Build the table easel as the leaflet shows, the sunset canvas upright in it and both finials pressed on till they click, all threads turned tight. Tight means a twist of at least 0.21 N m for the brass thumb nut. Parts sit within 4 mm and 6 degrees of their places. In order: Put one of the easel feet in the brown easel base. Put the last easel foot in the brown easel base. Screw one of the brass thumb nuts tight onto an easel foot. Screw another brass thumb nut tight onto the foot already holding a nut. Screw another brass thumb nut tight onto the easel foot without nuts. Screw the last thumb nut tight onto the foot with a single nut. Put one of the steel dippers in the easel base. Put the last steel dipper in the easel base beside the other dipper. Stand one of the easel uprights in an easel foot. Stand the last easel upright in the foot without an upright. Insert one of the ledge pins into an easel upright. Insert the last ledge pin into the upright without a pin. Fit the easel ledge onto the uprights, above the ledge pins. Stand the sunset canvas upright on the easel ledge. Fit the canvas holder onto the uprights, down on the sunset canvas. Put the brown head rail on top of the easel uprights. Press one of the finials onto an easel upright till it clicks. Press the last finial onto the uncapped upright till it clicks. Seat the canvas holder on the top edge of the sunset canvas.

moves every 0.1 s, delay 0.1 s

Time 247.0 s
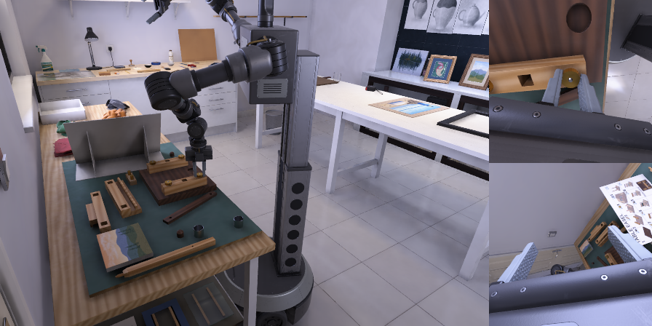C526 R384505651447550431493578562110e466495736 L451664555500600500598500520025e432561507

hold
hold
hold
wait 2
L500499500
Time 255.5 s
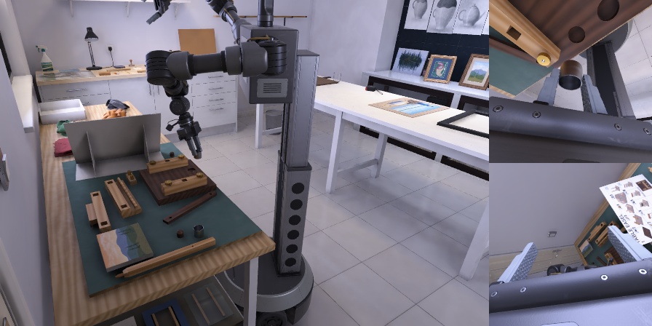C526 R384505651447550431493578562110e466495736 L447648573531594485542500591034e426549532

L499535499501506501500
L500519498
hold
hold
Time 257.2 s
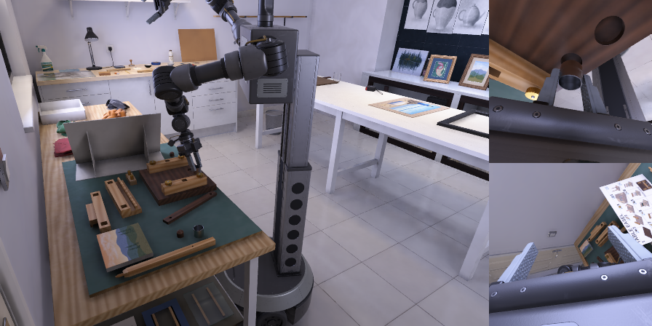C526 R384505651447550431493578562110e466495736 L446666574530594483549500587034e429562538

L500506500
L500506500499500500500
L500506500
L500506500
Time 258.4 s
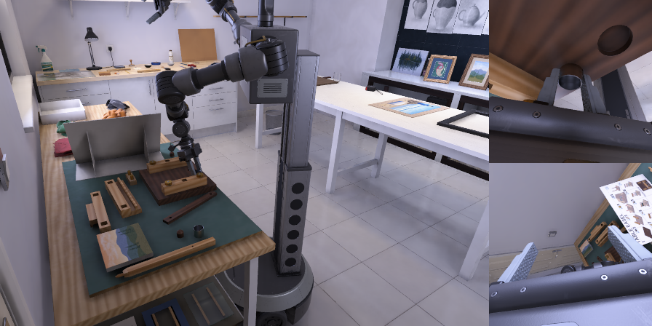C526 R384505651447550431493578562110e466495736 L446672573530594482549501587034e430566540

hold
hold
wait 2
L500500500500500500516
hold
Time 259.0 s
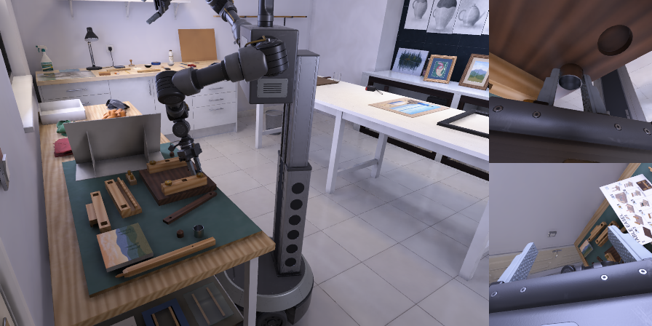C526 R384505651447550431493578562110e466495736 L446672573530594483549501587034e430566540

hold
hold
L500498501
L498493501
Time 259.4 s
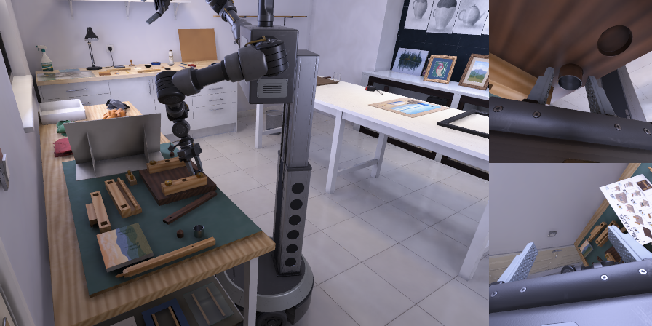C526 R384505651447550431493578562110e466495736 L445672574530594483549501587050e430566540

L496485503
L493477504
L492473504
L492476503
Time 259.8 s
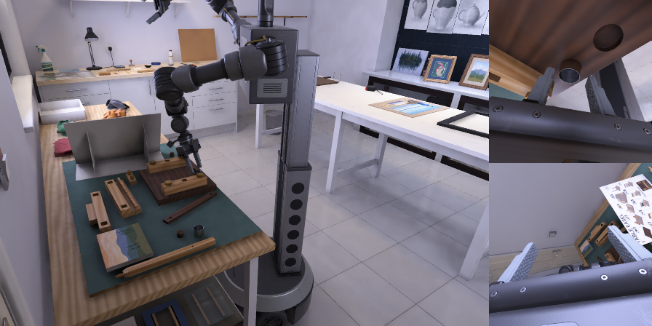C526 R384505651447550431493578562110e466495736 L443664575530594483549501587050e429560540

L495484502
L498492501
hold
hold
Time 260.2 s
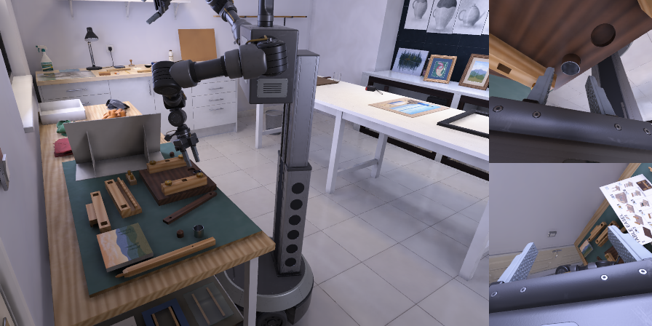C526 R384505651447550431493578562110e466495736 L442660576530594483549501587050e428557540

hold
L501497492500497501512
L503493482500494502500
L505487466499490504500
L508483453499487506500
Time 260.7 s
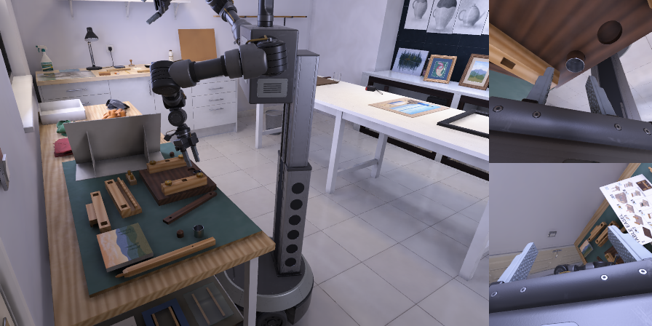C526 R384505651447550431493578562110e466495736 L443658572529594484545502589058e427557536

L510481443499484507500
L511482438499482508500e508483429
L511488437499482508500e514485429
L511493435499481507500e520488430
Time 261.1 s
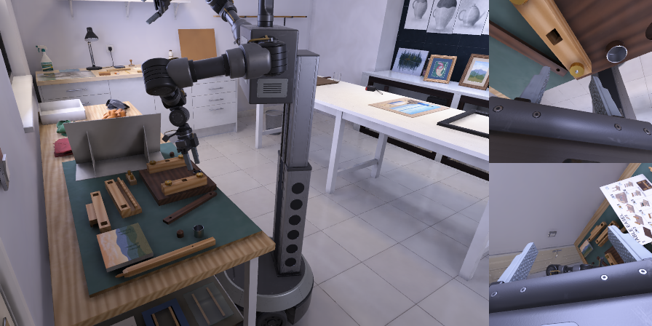C526 R384505650447550431493578562110e466495736 L447651547521597488521507597062e430549505

L511497435499481507500
L511499433499481507500
L512500434500482507500
L512501434500482506500e553503427
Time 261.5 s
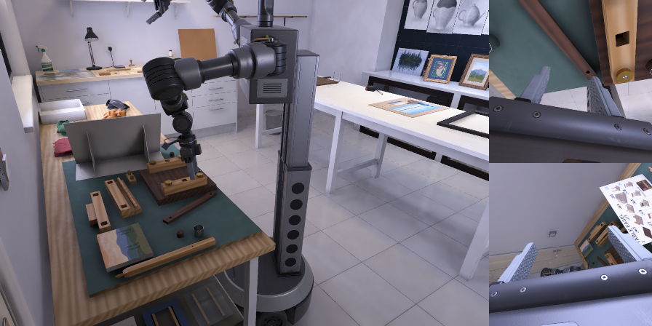C526 R384505651447550431493578562110e466495736 L450650526515598492499509600062e438547485

L512503435501481506500
L512507435501481507500
L512513436501481507500
L511518438501481506500
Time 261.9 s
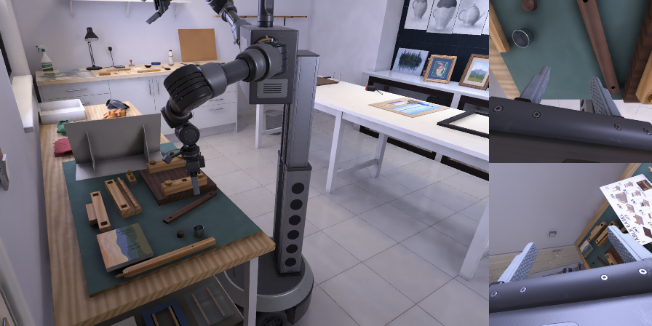C526 R384505650447550431493578562110e466495736 L456653498508600497471505596062e467548454

L509524442502482505500
L508528447502484505500
L507531460501488505500
L505531474501492503500
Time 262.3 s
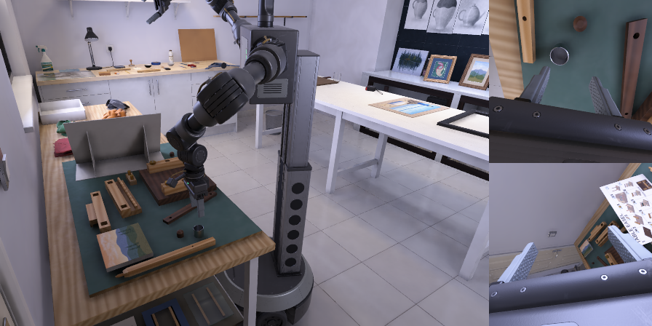C526 R384505650447550431493578562110e466495736 L459662480503600500453501588062e484550445

L502526488501496502500
L500519496500498501500
L499510500
hold
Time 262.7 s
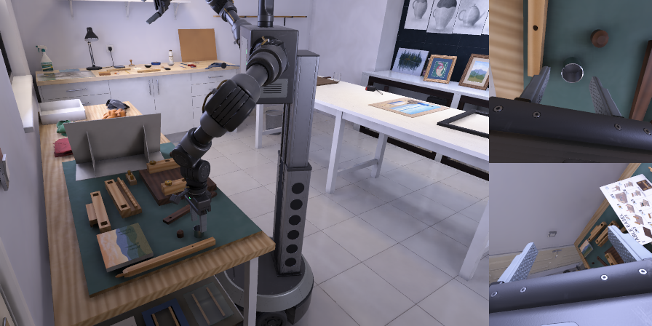C526 R384505650447550431493578562110e466495736 L460671475500600500448500585062e488555444

hold
hold
hold
L500503501
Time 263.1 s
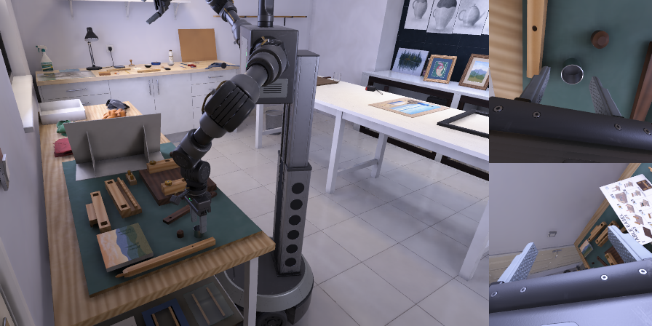C526 R384505650447550431493578562110e466495736 L460671475500600500448500585062e488555444

L499506502
L499510502
L499512501
L500512500
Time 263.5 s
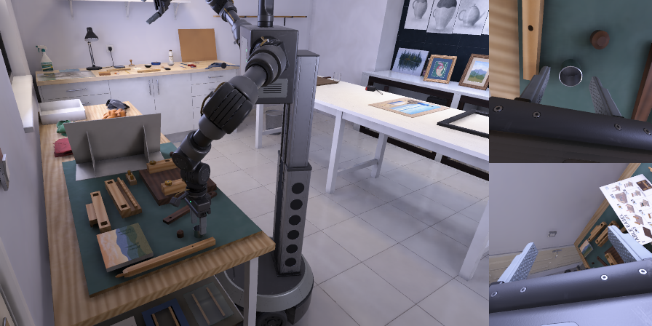C526 R384505651447550431493578562110e466495736 L459675476500600500448500585062e486558445

L500509500
L500505500
hold
hold
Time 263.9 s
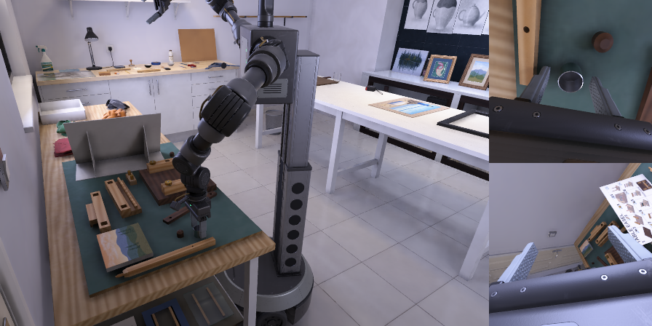C526 R384505650447550431493578562110e466495736 L459677476500600500448500585062e486559446

L500500501500500500460
L500500500500500500460
L500500500500500500460
L500500500500500500460
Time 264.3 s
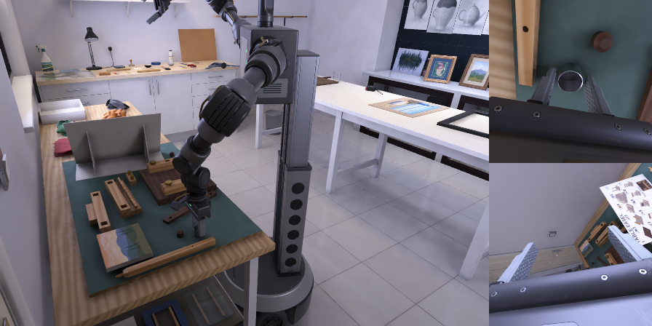C526 R384505651447550431493578562110e466495736 L459677476500600500448500585034e486559446

L500500500500500500490
L500500500500500500490
L500499500500500500490
L500495500
L500488500
L500480500
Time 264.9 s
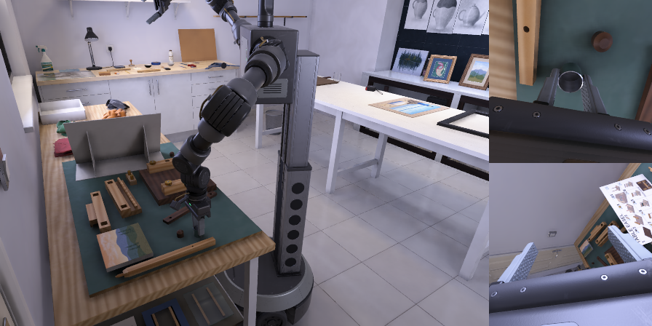C526 R384505650447550431493578562110e466495736 L459675476500600500448500585034e486558445

L500474500
L501476500
L501482500
L500490500
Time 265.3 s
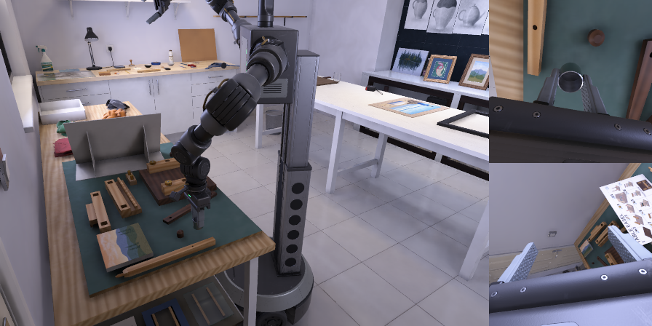C526 R384505651447550431493578562110e466495736 L460667476500600500448500585034e490554443

hold
hold
hold
hold
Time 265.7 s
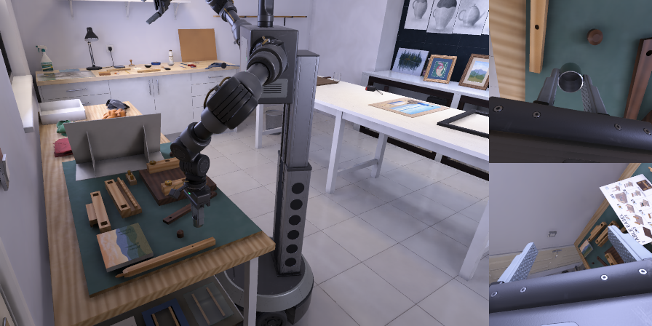C526 R384505650447550431493578562110e466495736 L459666476500600500448500585034e490553443

L499493507500503500500
L498485516500507500500
L494473530500513500500
L492464541500518500500
L490457550500522500500
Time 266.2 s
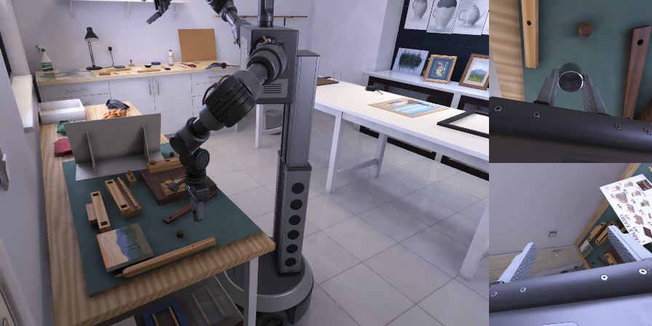C526 R384505650447550432493578562110e466495736 L458661481500600500455500589034e488552444

L490455555500524500500
L489461558500524499500e445485529
L488470562500524499500e436487541
L487482567500524499500e431493552
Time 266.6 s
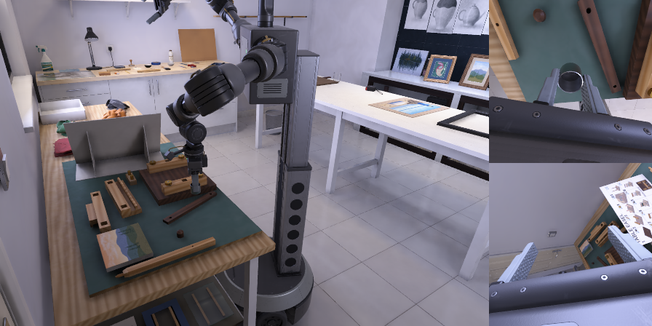C526 R384505651447550432493578562110e466495736 L454643504500600500487500599034e466545454

L487491571500524500500e432499562
L487497572500524500500e437502570
L487499573500524500500
L486500573500524500500
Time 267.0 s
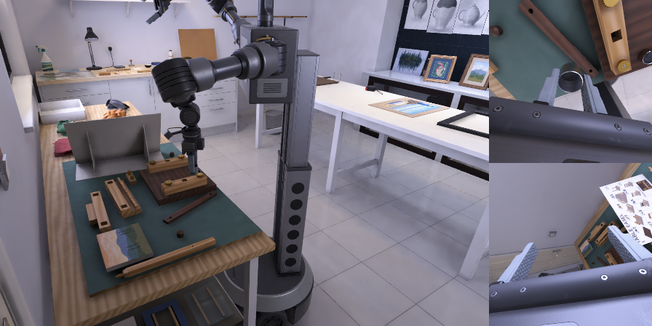C526 R384505650447550432493578562110e466495736 L449640527500600500515500599034e447545472

L487502572501522500500
L487508570501518500500
L487515567501513500500
L487526565500508501500
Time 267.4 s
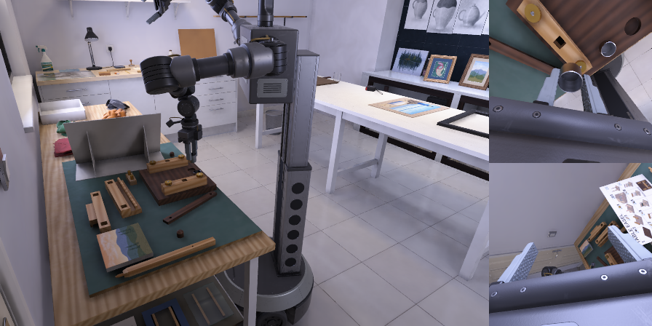C526 R384505651447550431493578562110e466495736 L444641554501600500542500591034e432548500

L489534560e493527562
L490540557e499531559
L490539551e503529550
L492532540
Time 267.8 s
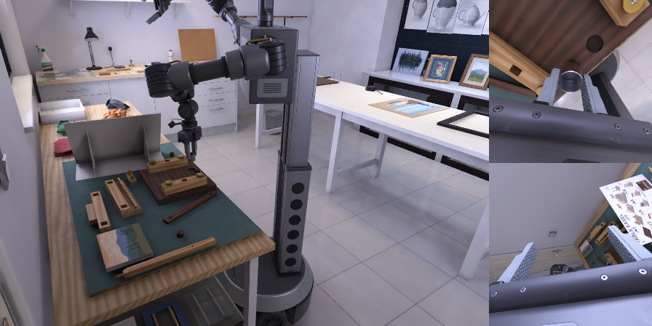C526 R384505651447550432493578562110e466495736 L439653577500600499549500587034e428557524

L494522526
L496511512
hold
hold
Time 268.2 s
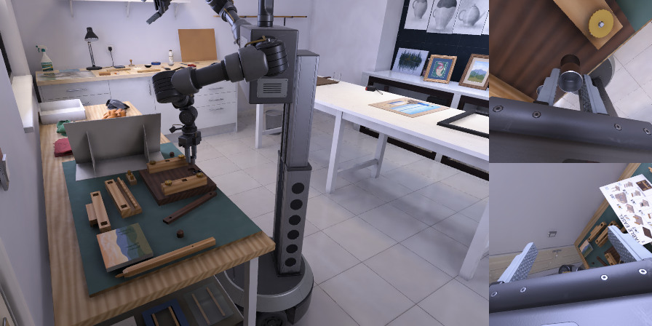C526 R384505651447550431493578562110e466495736 L437662589500600500549500587034e429565536

L500500499
hold
hold
L500501500
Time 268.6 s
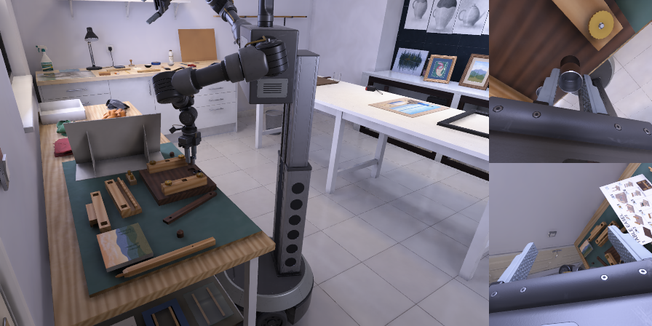C526 R384505651447550431493578562110e466495736 L437662589500600500549500587034e429565536

L500503500
L500505499
L500506499
L500506499
